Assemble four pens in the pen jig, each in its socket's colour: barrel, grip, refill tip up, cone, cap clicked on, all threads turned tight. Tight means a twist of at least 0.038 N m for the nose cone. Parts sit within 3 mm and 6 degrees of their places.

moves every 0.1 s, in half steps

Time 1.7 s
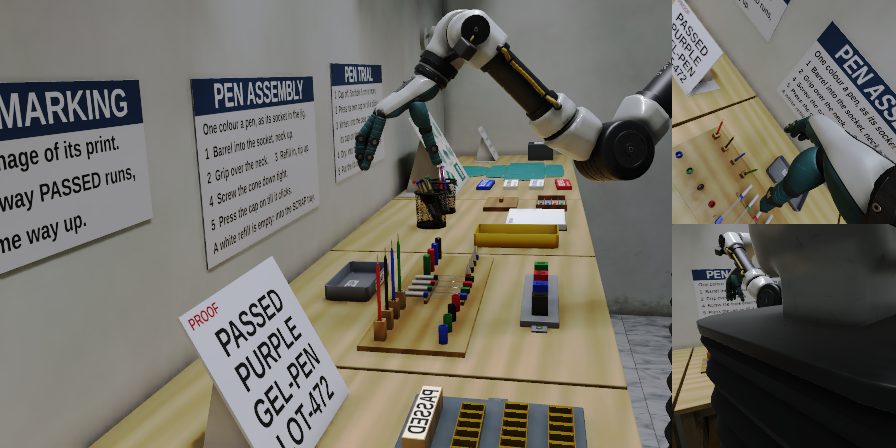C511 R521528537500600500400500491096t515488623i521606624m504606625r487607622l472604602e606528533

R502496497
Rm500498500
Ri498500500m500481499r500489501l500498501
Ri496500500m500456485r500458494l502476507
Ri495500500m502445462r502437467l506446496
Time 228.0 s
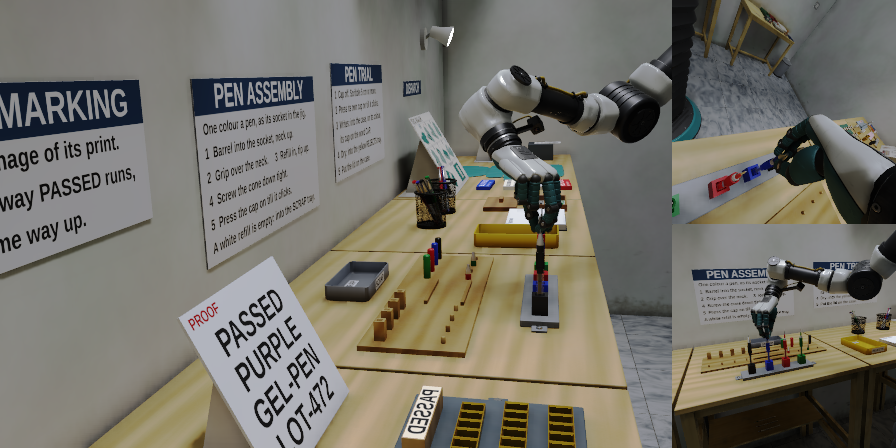C511 R579559539504599489546488412002t515538624i524555625m506554625r490543556l478542551e636516594

R503520499
R503508499
hold
hold
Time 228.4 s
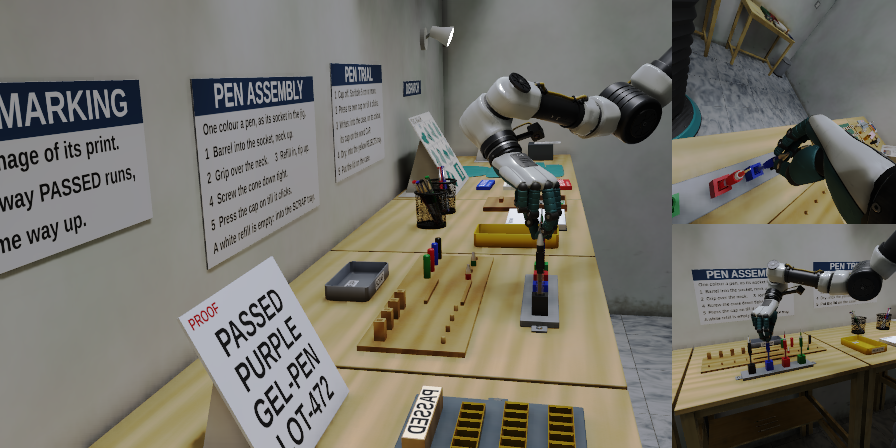C511 R579561539503599489546488412002t515538624i524555625m506554625r490543556l478542551e637516593

R504498498504526501500
R504498498509556501500
R506498499512582501500
R506498499513596499500
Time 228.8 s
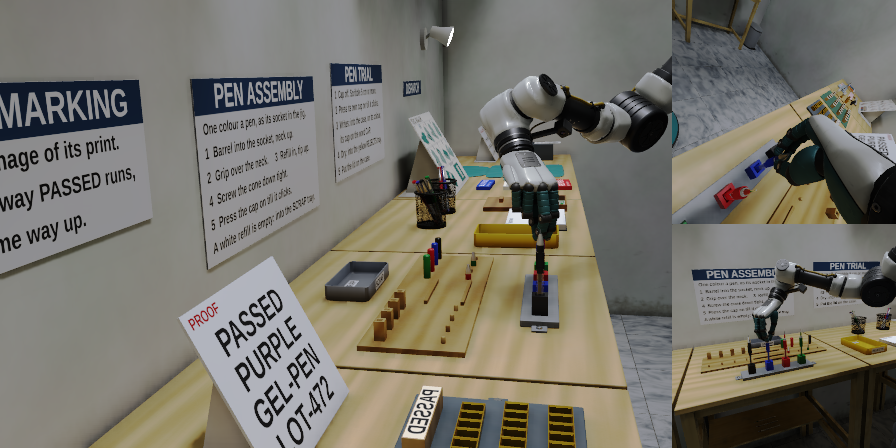C511 R579561539500600495506495400002t515538624i524555625m506554625r490543556l478542551e643521600

R505500496511604498500
R503500495509608497500m499496498
R503498495504608498500
R502498497503608499500
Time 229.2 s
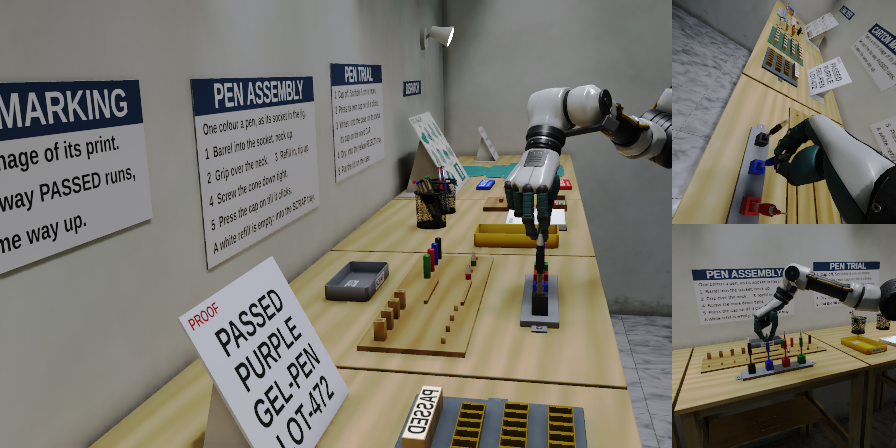C511 R579561539501600500436500423002t515538624i523555625m506554624r490543556l478542551e657530600

R503498499502608501500
R503498499502608501500
R501498498502606501500
R501498498502608501500
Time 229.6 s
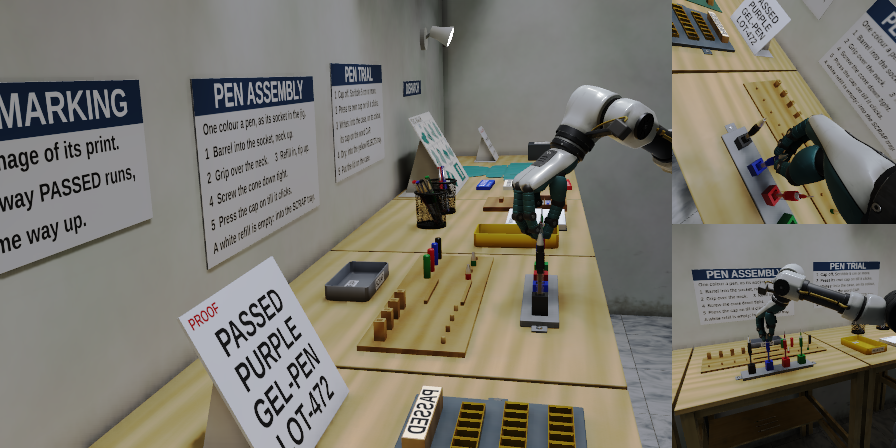C511 R579561539501600500401501487002t515538624i523555625m506554624r490543556l478542551e669536583

R501498498502608501500
R501498498502608501500
R501498498502606501500
R501498498502606501500
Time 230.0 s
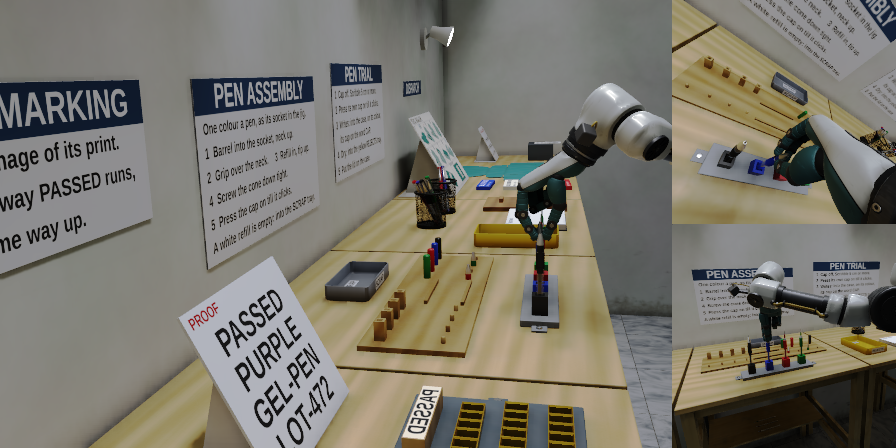C511 R579561539500600499419500558002t515538624i523555625m506554624r490543556l478542551e668532565

R503498499501604498500
R503498499501594498500
R503496499502560501500
hold
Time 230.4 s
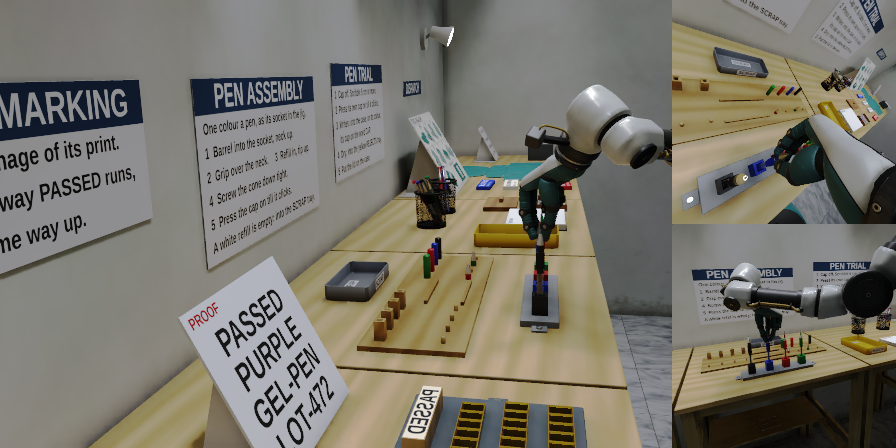C511 R579561538500600500459500591001t515538624i523555625m506554624r490543556l478542551e659524555

hold
Rt501508497m501498499
Rt501506498m501499500
R503498499500488500500t501504499i499497499m500499500
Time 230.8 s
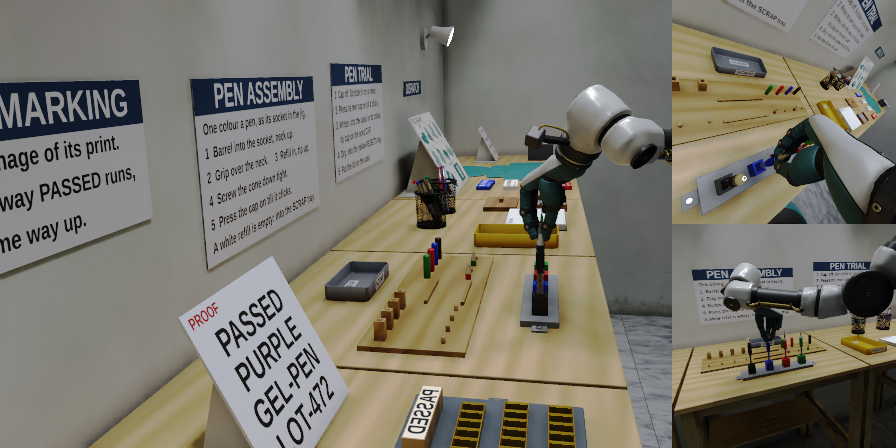C511 R579561539500600500460500592002t515538624i523555625m506554625r490543556l478542551e659524555

R501498498500462500500t500501500i500499500m499499500
R503498499498434499500t500499500i500502500m499501499
R504498501500408500500t500497500i500504500m500504500
R503498502500392500500t500496500i500505500m500505500
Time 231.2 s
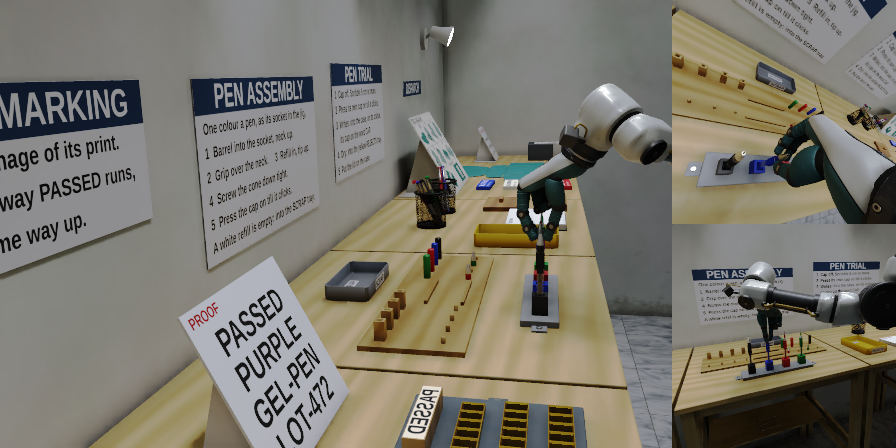C511 R579562538501600500420501560007t515535624i524558625m506556624r490543556l478542551e666530561

R502496501500388500500i500503500
R500494500499388502500i500502500m500503500r500498502l500498502
R501494498499388502500i500501500m500503500r500499503l500499503
R503494499499388502500i500501500m501502501r500498507l500499505
